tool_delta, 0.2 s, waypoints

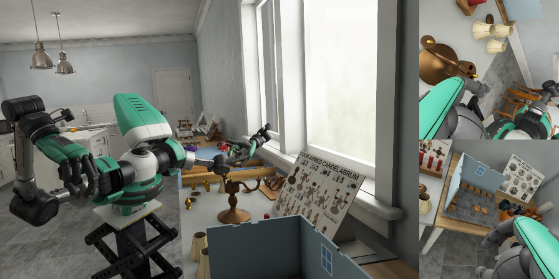R -311 187 589, 0 100 1, 96 1 -29, 27, tips 15 26 124, 24 68 126, 7 68 126, -10 40 67, -21 39 59. L 77 256 1203, -97 -12 -22, -4 -78 63, 96, tips 15 11 123, 24 -104 125, 6 -104 125, -10 -40 66, -22 -39 60. Base. Camera 538, -1 16 99, 100 8 0

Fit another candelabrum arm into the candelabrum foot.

R500500500500500500499t500500500i500500500m500501500r500500500l500500500 L491497483504488500492t500494501i500505501m500505500r500500500l500500500 B500500500
